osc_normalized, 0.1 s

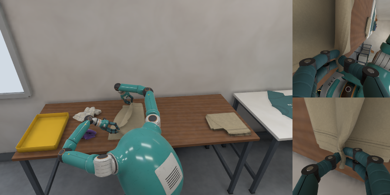R 573 -500 865, -18 -49 -85, 63 61 -48, 1, tips 0 -7 146, 12 11 146, -12 11 146. L 361 -117 885, -62 -62 -47, -34 -33 88, 0, tips 0 2 144, 12 -11 146, -12 -12 146. Base. Camera -531 646 1877, 53 -67 -52, -78 -62 0

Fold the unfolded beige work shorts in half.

[0.012, 0.013, -0.014, -0.054, 0.052, 0.005, 1.00, 0.000, 0.000, 0.000, 0.000, 0.000, 0.000, 0.000, 0.000, 0.000, 0.013, 0.012, -0.024, -0.012, 0.007, 0.000, 1.00, 0.000, 0.000, 0.000, 0.000, 0.000, 0.000, 0.000, 0.000, 0.000, 0.000, 0.000, 0.000]
